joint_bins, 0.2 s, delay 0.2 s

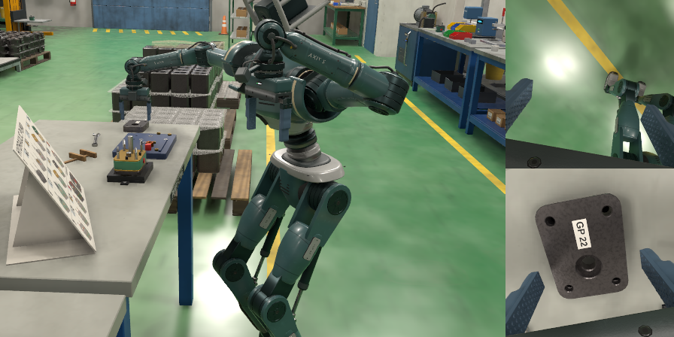R joints 72 93 -85 63 -83 79 91, 299 -703 53, 0 1 -100, -85 52 0, 98. L joints 149 80 -122 104 106 -114 31, 351 438 294, 0 1 -100, 12 -99 -1, 110. Torso joints 393. Base. Camera 970 1476 623, -46 -82 -33, -88 48 3

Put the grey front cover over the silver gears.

128 127 128 126 128 129 128 227 128 128 128 128 128 128 128 255 128 128 128 128
